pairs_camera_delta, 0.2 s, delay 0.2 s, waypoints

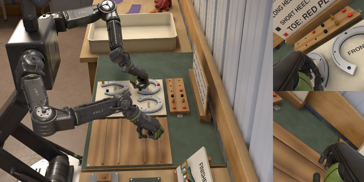R 58 197 1593, 4 85 53, 100 -5 -1, 13, tips 18 27 106, 18 67 108, 6 44 74, -10 40 66, -21 39 59. L 21 -8 1967, 3 85 53, -99 10 -11, 0, tips 17 -41 105, 20 -50 107, 7 -43 68, -10 -40 60, -21 -40 55. Base. Camera 1076, -4 -84 -54

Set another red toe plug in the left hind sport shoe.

R: position x=+0 y=-1 z=+0 rotation rx=-0.1 ry=+0.2 rz=+0.3 grip=-1 thumb thumb_x=+0 thumb_y=+0 thumb_z=+1 index index_x=+0 index_y=-1 index_z=+0 middle middle_x=+0 middle_y=+0 middle_z=+0 little little_x=+0 little_y=+0 little_z=+0 | L: position x=-3 y=-19 z=-10 rotation rx=+0.2 ry=-0.1 rz=+0.0 grip=+1 thumb thumb_x=+4 thumb_y=-18 thumb_z=-11 index index_x=+4 index_y=+15 index_z=-11 middle middle_x=+0 middle_y=-1 middle_z=-4 ring ring_x=+0 ring_y=-1 ring_z=-3 little little_x=+0 little_y=-1 little_z=-2 | base forward=+0 left=+0 turn_left=+0.0
